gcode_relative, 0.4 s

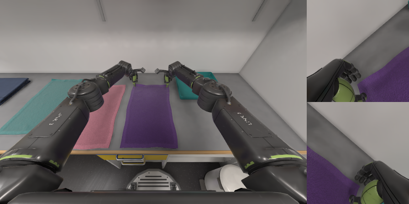R 738 -102 839, 1 1 -100, 100 7 1, 38, tips 15 20 124, 21 73 125, 4 73 125, -13 73 122, -28 75 109. L 744 140 842, 2 -1 -100, -100 7 -2, 38, tips 15 -21 124, 21 -73 125, 4 -73 125, -13 -74 122, -28 -75 109. Base. Head 0 49. Camera 104 0 1347, 66 0 -75, 0 -100 0

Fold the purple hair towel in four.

T1 G91 G1 X-0.3 Y0.1 Z-1.2 A0.0 B0.0 C0.0 S38.0
T2 G91 G1 X-1.2 Y-0.7 Z-1.0 A-0.2 B0.4 C0.0 S37.7
